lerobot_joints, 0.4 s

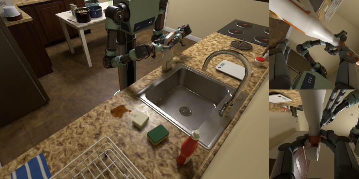R joints 1 19 129 97 -75 -139, 398 -54 1129, 12 99 -7, -99 12 0, 24, tips 0 -21 144, 12 20 145, -12 21 146. L joints -4 1 130 -101 97 -24, 359 12 1062, 2 -97 -24, 51 -20 84, 126, tips 0 75 146, 12 -74 147, -12 -74 147. Torso joints 729. Camera 928 -874 1608, -52 49 -69, 69 72 -1
{"right_j1.pos": 1.3, "right_j2.pos": 18.8, "right_j3.pos": 128.6, "right_j4.pos": 97.0, "right_j5.pos": -75.4, "right_j6.pos": -139.4, "right_grip.pos": 19, "right_thumb_x.pos": 0.0, "right_thumb_y.pos": -20.9, "right_thumb_z.pos": 144.1, "right_index_x.pos": 11.5, "right_index_y.pos": 20.0, "right_index_z.pos": 145.0, "right_middle_x.pos": -11.5, "right_middle_y.pos": 21.3, "right_middle_z.pos": 145.6, "left_j1.pos": -3.6, "left_j2.pos": 0.9, "left_j3.pos": 129.8, "left_j4.pos": -101.3, "left_j5.pos": 96.5, "left_j6.pos": -24.1, "left_grip.pos": 100, "left_thumb_x.pos": 0.0, "left_thumb_y.pos": 75.2, "left_thumb_z.pos": 145.6, "left_index_x.pos": 11.5, "left_index_y.pos": -74.1, "left_index_z.pos": 146.5, "left_middle_x.pos": -11.5, "left_middle_y.pos": -74.1, "left_middle_z.pos": 146.5, "t1.pos": 729.1}

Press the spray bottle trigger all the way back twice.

{"right_j1.pos": 1.2, "right_j2.pos": 17.3, "right_j3.pos": 128.6, "right_j4.pos": 95.6, "right_j5.pos": -76.6, "right_j6.pos": -139.4, "right_grip.pos": 7, "right_thumb_x.pos": 0.0, "right_thumb_y.pos": 5.0, "right_thumb_z.pos": 132.4, "right_index_x.pos": 11.5, "right_index_y.pos": 1.5, "right_index_z.pos": 138.5, "right_middle_x.pos": -11.5, "right_middle_y.pos": 1.0, "right_middle_z.pos": 138.5, "left_j1.pos": -2.6, "left_j2.pos": -2.4, "left_j3.pos": 129.7, "left_j4.pos": -104.3, "left_j5.pos": 99.9, "left_j6.pos": -24.2, "left_grip.pos": 100, "left_thumb_x.pos": 0.0, "left_thumb_y.pos": 75.3, "left_thumb_z.pos": 145.6, "left_index_x.pos": 11.5, "left_index_y.pos": -74.1, "left_index_z.pos": 146.5, "left_middle_x.pos": -11.5, "left_middle_y.pos": -74.1, "left_middle_z.pos": 146.5, "t1.pos": 729.0}
